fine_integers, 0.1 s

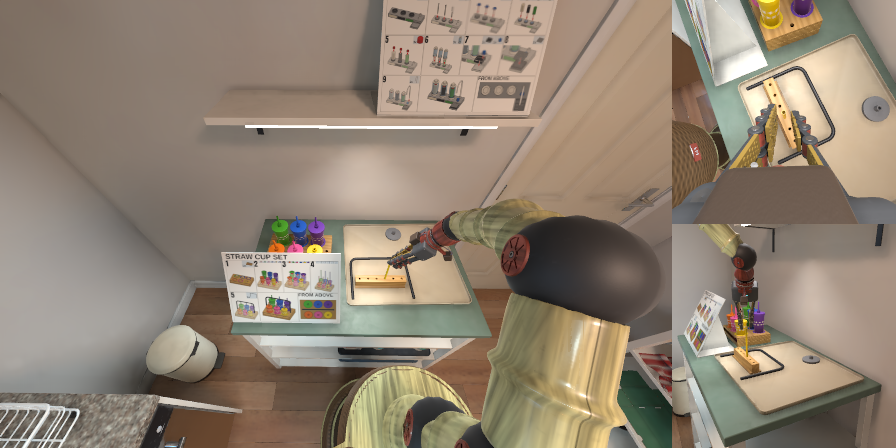R 519 -33 199, 16 43 -89, 93 -36 0, 23. Base. Camera 56 190 916, 67 0 -74, 1 -100 0
51862,-3323,19858,-23213,-15882,-5662,2253,0,0,0

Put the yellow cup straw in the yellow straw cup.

51619,-3983,19358,-23294,-15901,-5594,2252,10,20,-2
